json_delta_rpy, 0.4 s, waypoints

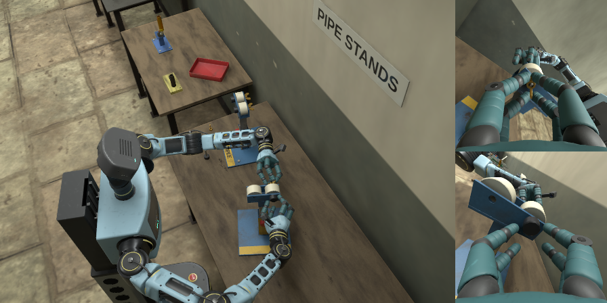R 550 -7 1044, 16 98 -14, 82 -6 56, 36, tips 19 -26 131, 19 26 131, -19 26 131, -19 -26 131. L 547 84 1059, -7 -100 0, -64 4 76, 0, tips 18 6 130, 19 -7 130, -19 -7 130, -19 7 130. Base. Camera 375 -831 2375, 2 64 -77, 99 -13 -8

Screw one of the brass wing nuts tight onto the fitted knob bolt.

{"right": {"position": {"x": 7.5, "y": -0.5, "z": 11.5}, "rotation": {"roll": -3.9, "pitch": -45.2, "yaw": 1.6}, "thumb": {"thumb_x": 0.0, "thumb_y": -0.9, "thumb_z": -0.3}, "index": {"index_x": 0.0, "index_y": -0.3, "index_z": 0.0}, "middle": {"middle_x": 0.0, "middle_y": -0.5, "middle_z": -0.5}, "ring": {"ring_x": 0.0, "ring_y": 0.6, "ring_z": 0.0}}, "left": {"position": {"x": 0.3, "y": 0.7, "z": 0.1}, "rotation": {"roll": 4.7, "pitch": 53.6, "yaw": 2.4}, "thumb": {"thumb_x": -0.2, "thumb_y": -23.0, "thumb_z": -14.0}, "index": {"index_x": 0.0, "index_y": 38.5, "index_z": -32.0}, "middle": {"middle_x": 0.0, "middle_y": 38.9, "middle_z": -34.4}, "ring": {"ring_x": 0.0, "ring_y": -39.4, "ring_z": -35.4}}, "base": {"forward": -0.4, "left": 0.0, "turn_left": 0.0}}
